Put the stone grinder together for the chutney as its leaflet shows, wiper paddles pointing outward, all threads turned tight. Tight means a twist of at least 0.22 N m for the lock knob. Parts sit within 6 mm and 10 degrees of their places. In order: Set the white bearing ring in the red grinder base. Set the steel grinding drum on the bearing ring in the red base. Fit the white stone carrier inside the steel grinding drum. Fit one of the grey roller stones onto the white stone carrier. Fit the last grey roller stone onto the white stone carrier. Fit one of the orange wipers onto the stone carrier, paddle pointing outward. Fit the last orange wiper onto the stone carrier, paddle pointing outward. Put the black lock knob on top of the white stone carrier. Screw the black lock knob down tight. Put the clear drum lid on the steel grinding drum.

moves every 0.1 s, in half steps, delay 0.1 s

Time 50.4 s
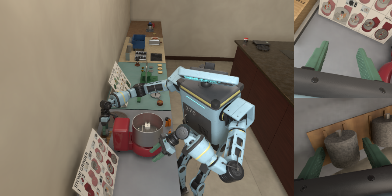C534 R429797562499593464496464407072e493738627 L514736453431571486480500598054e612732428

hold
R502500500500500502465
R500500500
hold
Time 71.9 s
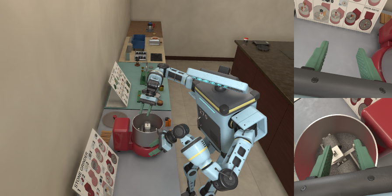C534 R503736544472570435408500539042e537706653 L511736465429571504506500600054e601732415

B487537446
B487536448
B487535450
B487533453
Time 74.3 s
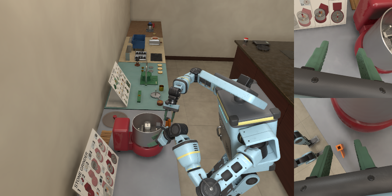C534 R547767563486591461405499533042e604710645 L513736481435571529541500591054e578732402

R525580506521476494500
R511568494509490496500
R504554489
R500542490
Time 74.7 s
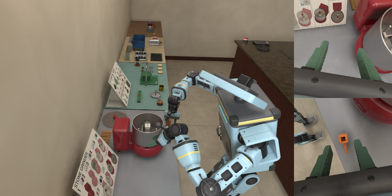C534 R552783563495596471401500517042e599715642 L513736481435571529541500591054e578732402

R499524492
hold
hold
hold
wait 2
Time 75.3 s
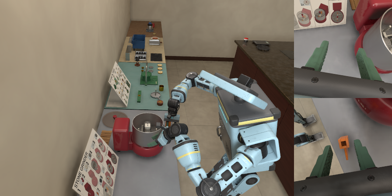C534 R552788562495596471402500517042e597718640 L513736481435571529541500591054e578732402

R498498502
hold
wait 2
R499516494500502500500
R496530489
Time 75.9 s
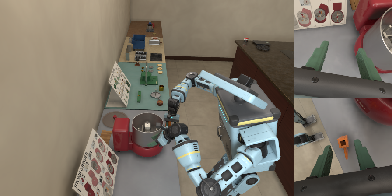C534 R552787562495596471402500517042e598718640 L513736481435571529541500591054e578732402

R496534489500502500500
R496528491
R499516494
hold
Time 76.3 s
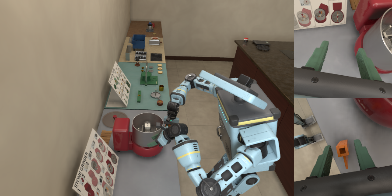C534 R551794560495596471402500519042e595721638 L513736481435571529541500591054e578732402

hold
R500500500500502500460
R500500500500502500460
R500500500500500500468
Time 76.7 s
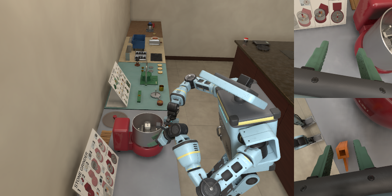C534 R551795559494596472402500519032e595721638 L513736481435571529541500591054e578732402

hold
hold
hold
R500476500e498484502
R500450498500502500500e501472506
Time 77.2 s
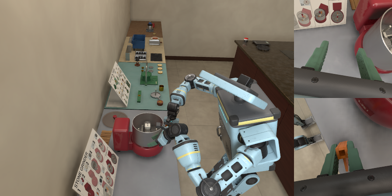C534 R551795559494596472402500519017e595721638 L513736481435571529541500591054e578732402

R495432497500510500500e501468506
R493422495500522500500
R489410494500536498500
R484398491500548498500
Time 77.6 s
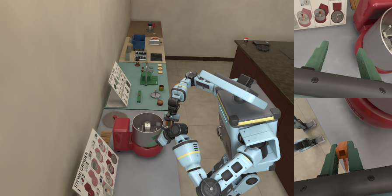C534 R550781559491596472404500528017e595715639 L513736481435571529541500591054e578732402

R484396489500554500500
R484396489500554500500
R482400489500556498500e478450482
R481408487500556498500e475448476
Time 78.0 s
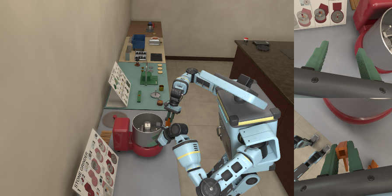C534 R546758557481596477422500563017e593706638 L513736481435571529541500591054e578732402

R477418486500554500500e472454470
R472428481500554500500e467458463
R455444464500552498500e451460442
R436458449500550498500
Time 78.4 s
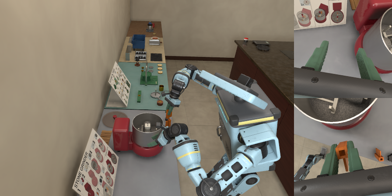C534 R541739553473596487456500590017e587696631 L513736481435571529541500591054e578732402

R431476443500548500500
R435492447500542500500
R450500458500532500500
R464502472500524502500
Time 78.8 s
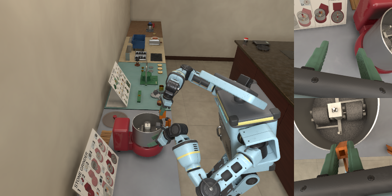C534 R527733542472596497490500600017e575690614 L513736480435571529541500591054e578732402

R481502485
hold
R500500500498500500500
hold
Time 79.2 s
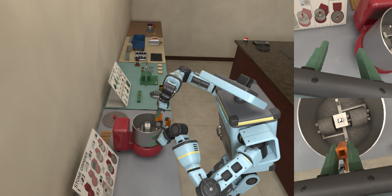C534 R522733538470596501501500600017e571689607 L513736481435571529541500591054e578732402

R500504502
R501520504500498500500
R503538506500496500500
R503552504
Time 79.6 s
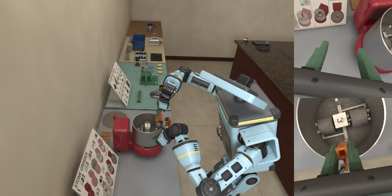C534 R522735538470596500501500600017e572691608 L513736481435571529541500591054e578732402

R500558502
R500550500
R500536500
R500524498
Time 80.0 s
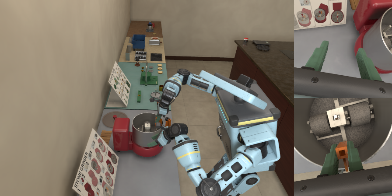C534 R523746539471596500499500600017e571697610 L513736481435571529541500591054e578732402

R500522500
R500522500
R500520500e500502500
hold
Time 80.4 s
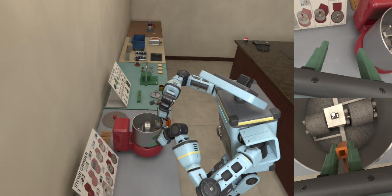C534 R523752539470596499500500600017e571699610 L513736481435571529541500591054e578732402

hold
hold
hold
R502508500
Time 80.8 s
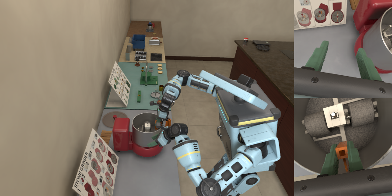C534 R523752538470595499500501600017e571699610 L513736481435571529541500591054e578732402

R502508498
R501508496
hold
hold
hold
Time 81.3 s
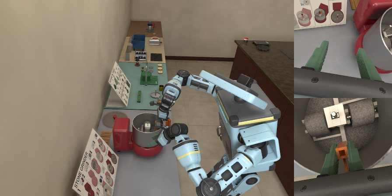C534 R523752538470595500500500600017e571699610 L513736481435571529541500591054e578732402

R503508495
hold
R501504496500500498500
R503498495
hold
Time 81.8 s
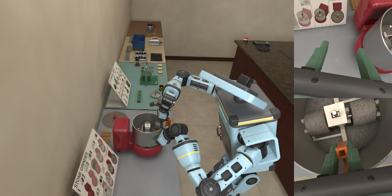C534 R523753538471596500500500600017e571699609 L512736481435571529541500591054e578732402

hold
R502500498
hold
R502502498
R502516500
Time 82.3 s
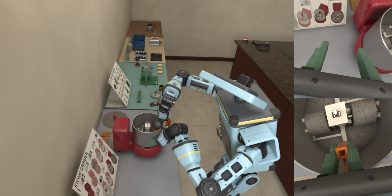C534 R523753537470595500500500600017e570699609 L513736481435571529541500591054e578732402

R502532502
R501536504
R501530504
R500526502
